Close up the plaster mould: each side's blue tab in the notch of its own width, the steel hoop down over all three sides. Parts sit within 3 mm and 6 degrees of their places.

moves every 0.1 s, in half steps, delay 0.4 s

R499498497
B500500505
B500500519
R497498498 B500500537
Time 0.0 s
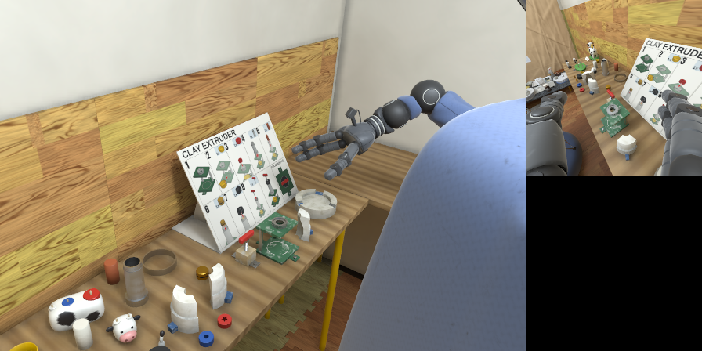C528 R539618491416542464466513593152t500408677i515590678m485590678e698625473

B500500552
B500500562
B500500565
B500500561
B500500550
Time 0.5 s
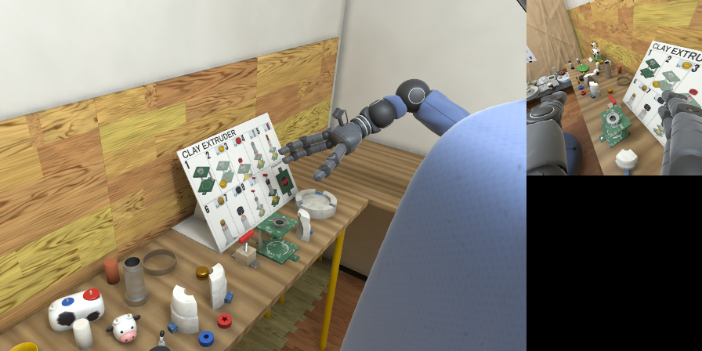C528 R527618488419541458460513591152t500408677i515590678m485590678e690625479

B500500534
B500500516
hold
hold
hold
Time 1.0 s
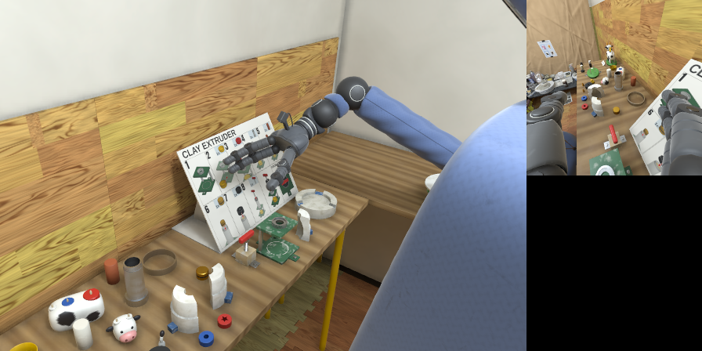C528 R496619472430542442442513580152t500408677i515590678m485590678e656625498

hold
R499498496504500499500t500508500i500492500m500492500
R499496493513500497500t500512500i500488500m500488500
R495496484528500493500t500511500i500489500m500489500
R490496477545500489500t500509499i500490499m500490499
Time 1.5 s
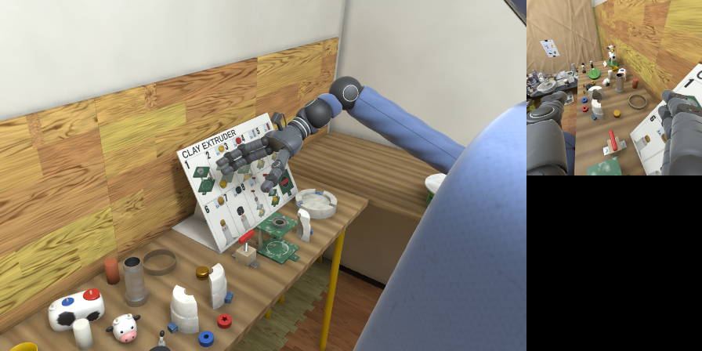C528 R494619471430541441441513579152t500408677i515590678m485590678e651625500

R486496470562498484500t500506499i500489499m500489499
R486498463570494482500t500506500i500489500m500489500
R484502457573488483500t500506500i500488500m500488500
R483506460569484484500t500507500i500488500m500488500
R483506463560482485500t500508500i500488500m500488500e403398526
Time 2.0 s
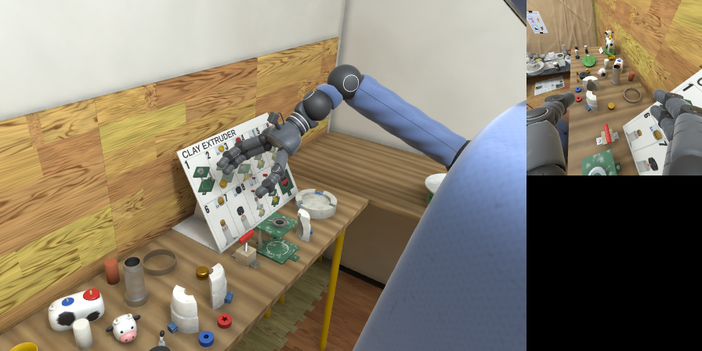C528 R492619468434562457441493580125t500424677i515572678m485572678e644614506

R486510463551482487500t500509500i500488500m500488500e423380523
R487512462547480488500t500509500i500488500m500488500e431380517
R486516460541476488500t500509500i500488500m500488500e433386510
R484516461537474488500t500509500i500488500m500488500e434388501
R484520461532472489500t500510500i500488500m500488500
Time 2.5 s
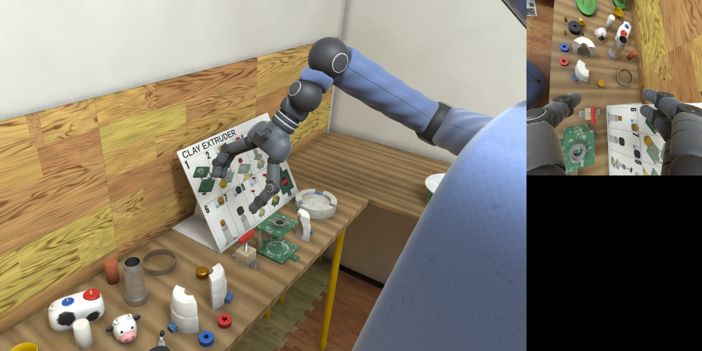C528 R489622459447584492428460558096t500435677i515554678m485554678e620589514

R484518461528472493500t500510500i500488500m500488500e450404492
R486522463523472494500t500512500i500495500m500495500e458408490
R487514464522470493500t500512500i500495500m500495500e459408487
R484516461519468492500t500512500i500496500m500496500e458432485
R484520461518468493500t500504500i500499500m500499500e463446486
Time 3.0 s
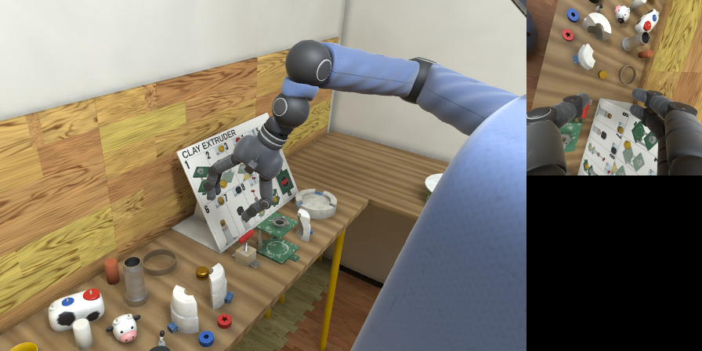C528 R485628450454588508415453525063t500450677i515535678m485535678e601563514

R484518464517468496500t500509498i500491498m500491498e466448483
R487518464516468495500t500505500i500499500m500499500e465448482
R487520464516468495500t500502500e463466483
R486518463515468496500t500501501e463492486
R486520463515468496500e467506491
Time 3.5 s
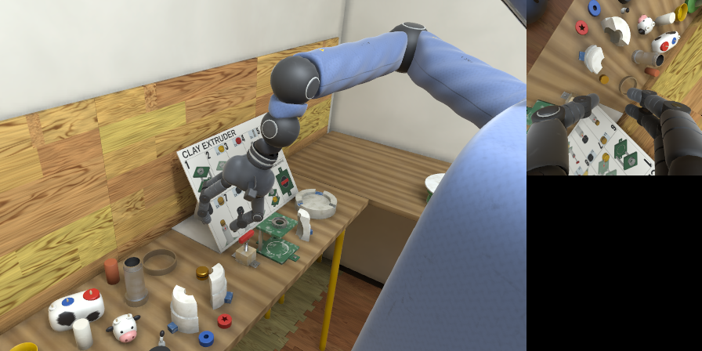C528 R481633442456589512410456492042t500465676i515529678m485529678e589543509

R485518466513470494500
R484520464513468494500
R484520464515468496500
R486520463516468495500
R486518463515468493500
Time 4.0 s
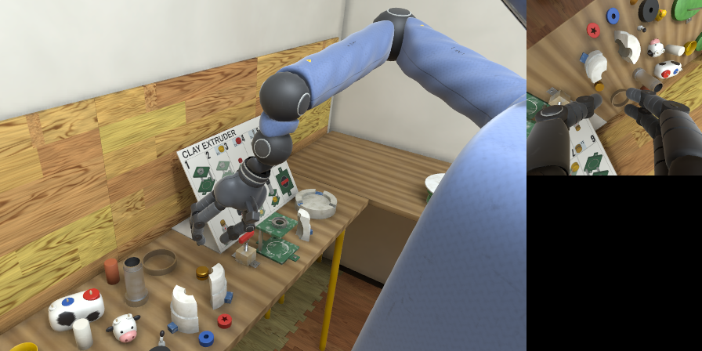C528 R477639433456589512416464461038t500469677i515529678m485529678e578538505

R484518464515468493500
R484518464517470492500
R484518464520470489500e440468463
R484514461521470488500e431432445
R484510461522470485500e426434436
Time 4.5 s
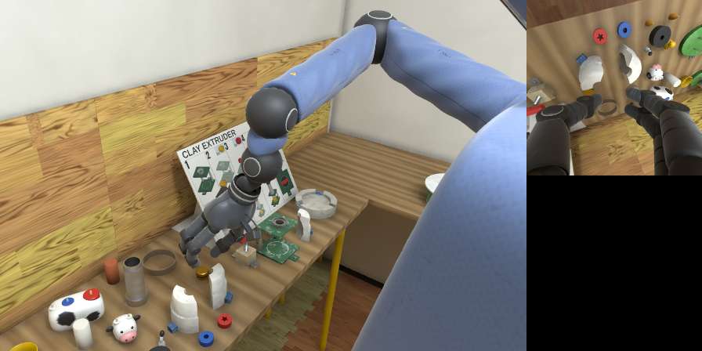C528 R474644425458590511428474436038t500469677i515529678m485529678e568539501

R486508463525472483500e418430422
R484508464527472479500e410426406
R485506468527476479500e415438407
R489504473523482481500e429448411
R493500482516488488500e453452428
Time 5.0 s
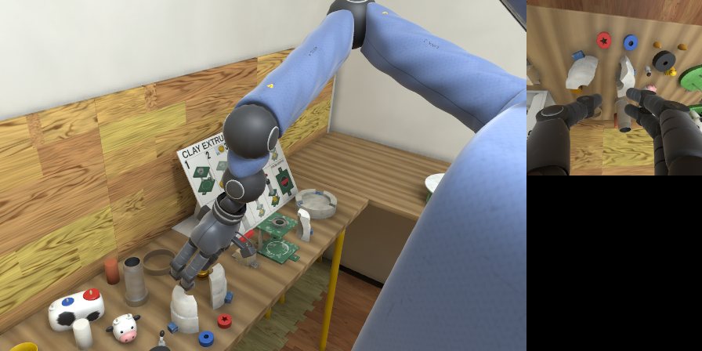C528 R469649415465592518449497414038t500469677i515529678m485529678e546525485

R497498490509494493500e473456447
Re491478476
hold
hold
hold
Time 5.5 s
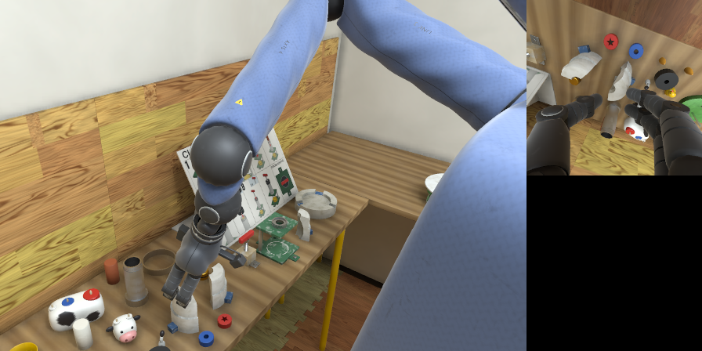C528 R467650410474592529464519409038t500469677i515529678m485529678e530510463

hold
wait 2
R499498496
R501496494
hold
R500498497
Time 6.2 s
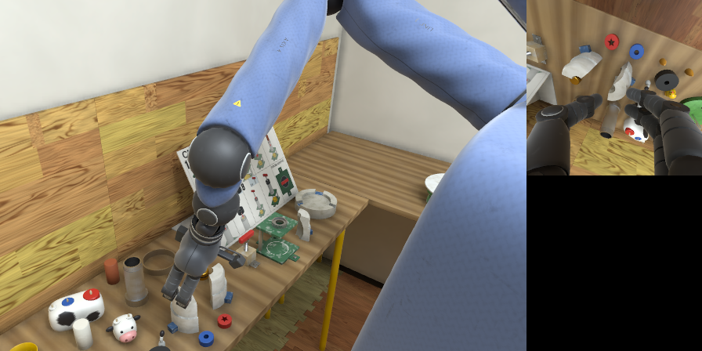C528 R467650410474592529464519409038t500469677i515529678m485529678e529509462

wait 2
R498500497
R495502497499500498500
R492508496
R490514497
R495524497502500499500
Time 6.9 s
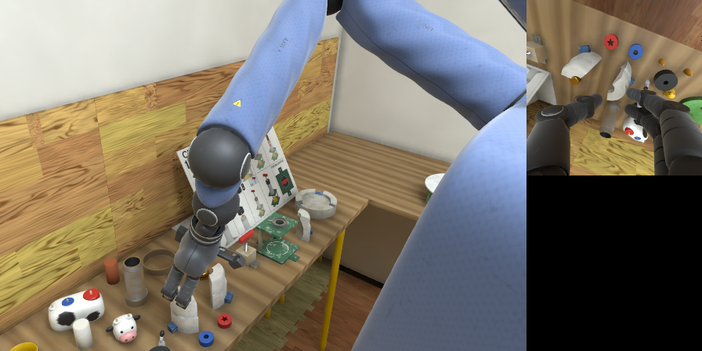C528 R467650410474592529464519409038t500469677i515529678m485529678e529509462

R498532497
R499536496
R500536497t500502500i500499500m500499500e486524498
R502528499t500511500i500490500m500490500e490520500
R502516499t500504500i500499500m500499500
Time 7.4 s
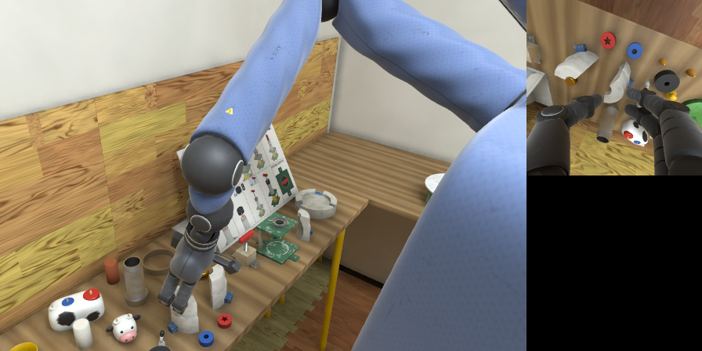C528 R465654409476592529464519409038t500469677i515529678m485529678e527512461

R502508499t500507498i500495499m500495499
Rt500501500i500495500m500495500
R500500497t500500501i500496500m500496500
Rt500499500i500501500m500496500
Rt500504498i500498499m500498499
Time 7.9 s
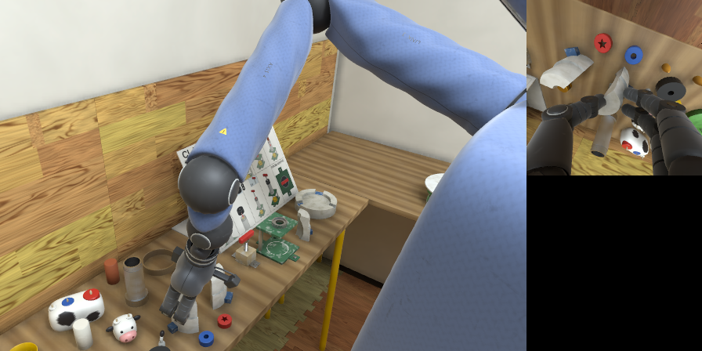C528 R465662409476592529464519409027t500476676i515525678m485525678e524518461

Rt500512496i500492498m500493498
Rt500518494i500486496m500488496
R500488497t500519493i500485495m500486495
R499474498t500519493i500485495
R502446503
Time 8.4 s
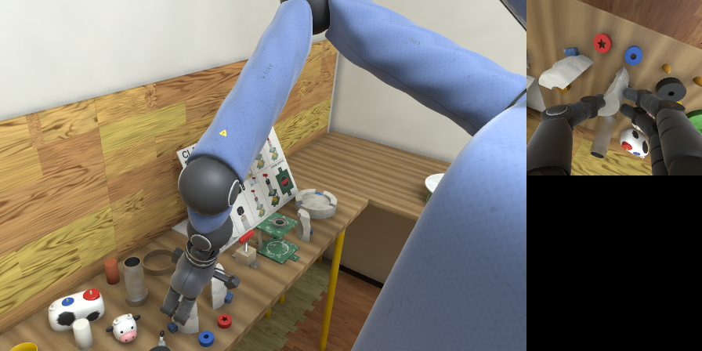C528 R465662409476592529464519409022t500476676i515522678m485520678e523518461

R506412508500502500500m500486495e542440510
R518390526500504500500i500484494e566422522
R535386547500504500500e588420537
R551396574500506500500e612430557
R563410595500510500500e626444568
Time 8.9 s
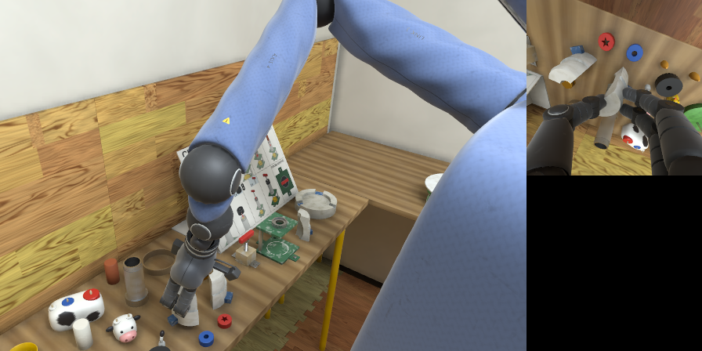C528 R466652410476592529463519409020t500478676i515522678m485520678e528511462

R572440606498510501500e631466574
R575470609500510500500e624488575
R576490611500510500500e619506572
R573496611500512500500e620512568
R573496611500512500500e623514561
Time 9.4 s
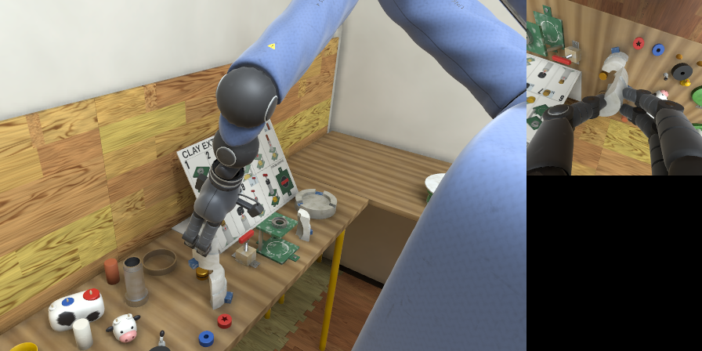C528 R479628430476592530458518411020t500478676i515522678m485520678e557494475

R576498608502510499500e623518555
R576496608501510502500e628522549
R573496608501510502500e629524543
R575496609500512500500e628526536
R573498608500512500500e628530529
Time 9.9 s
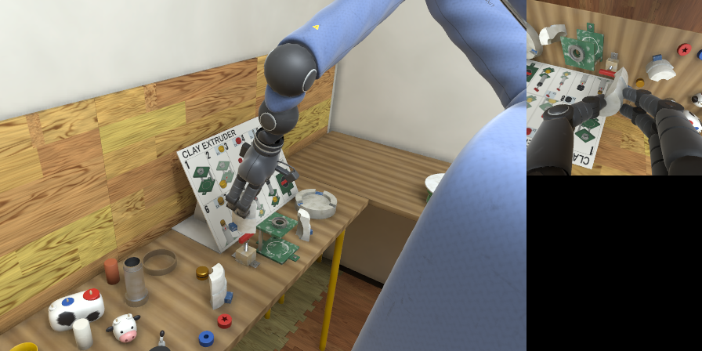C528 R499627460479593531450517415020t500478676i515522678m485520678e589496492

R573498608500510500500e627532521
R573496608503510500500e623534517
R575498609503510500500e620536512
R576506608503510500500e612542508
R575528607501510502500e602554509
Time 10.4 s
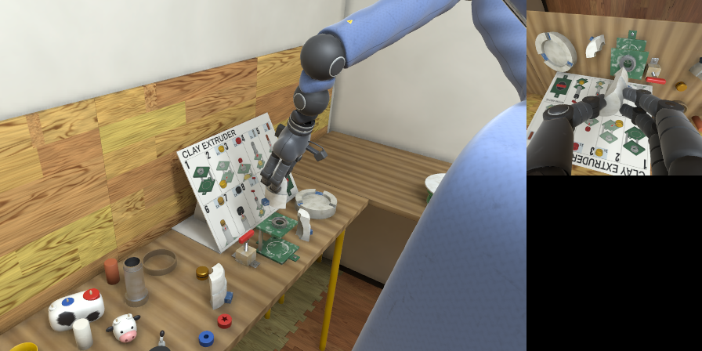C528 R519627489481593532442515420020t500478676i515522678m485520678e624503501

R572556606500510500500e588566511
R562576594500510500500e567570513
R550582573503508500500e548566513
R533564545503506500500e533558512
R516538523e522548511
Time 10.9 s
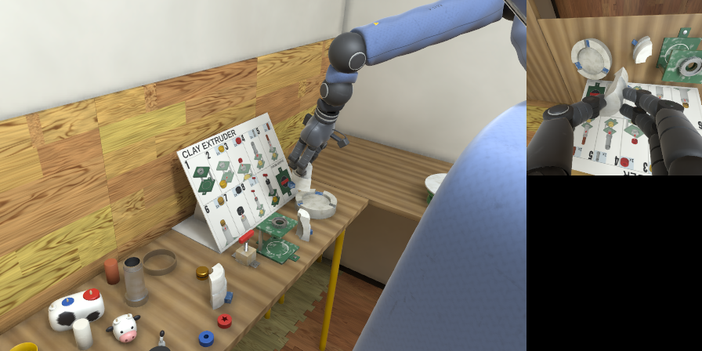C528 R539634518483593533435515425020t500478676i515522678m485520678e652514503

R505514506
hold
hold
R498496497
hold
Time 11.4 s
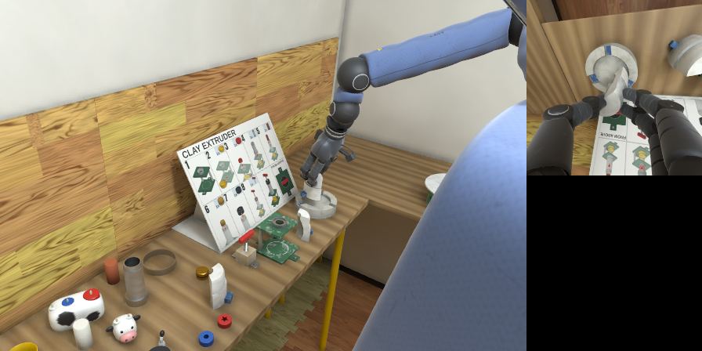C528 R547649530484593534432515428020t500478676i515522678m485520678e659527506

hold
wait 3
R498494497
hold
R498494497
hold
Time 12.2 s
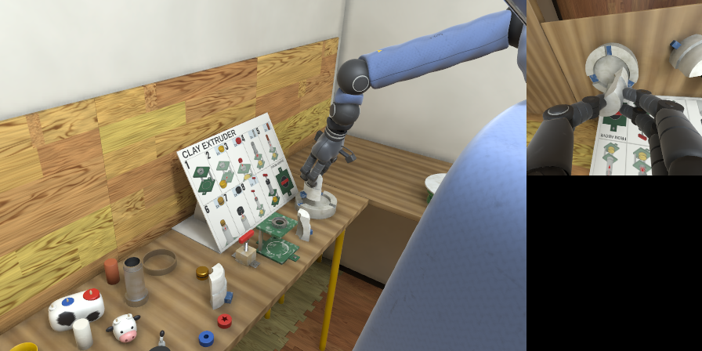C528 R547649530484592535432515428020t500478676i515522678m485520678e659527506

hold
R499498498
R499502498500498500500
R499506498
R500508497499496498500
R499510496
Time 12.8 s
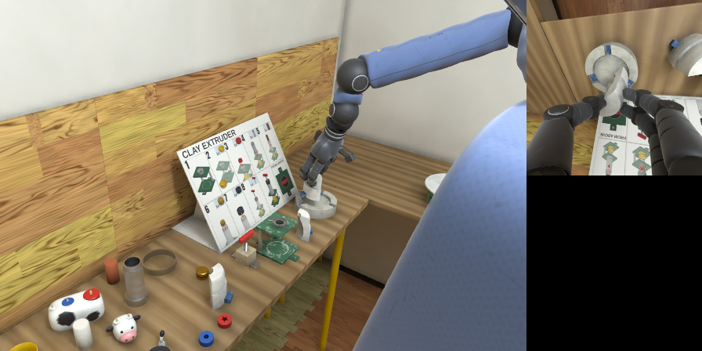C528 R547648530484592535432515428020t500478676i515522678m485520678e658527506

R499512496499496498500
R499510498
R499506498
R500504497
R500506497
